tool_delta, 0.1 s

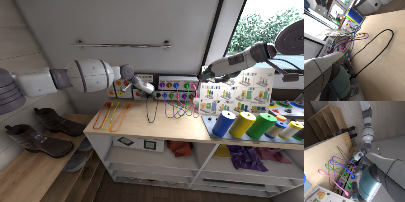R 279 202 445, 6 77 64, -100 1 8, 14, tips 24 34 133, 26 82 136, 9 54 93. L -30 410 622, 4 91 42, -100 0 9, 1, tips 24 -42 134, 27 -74 136, 9 -54 93. Base. Head 0 35. Camera 454, 0 58 81, 100 0 0

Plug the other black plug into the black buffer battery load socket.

R500500500500500500501t500500501i500500500m500500500 L500500500500500500499t504477485i505523485m500500496
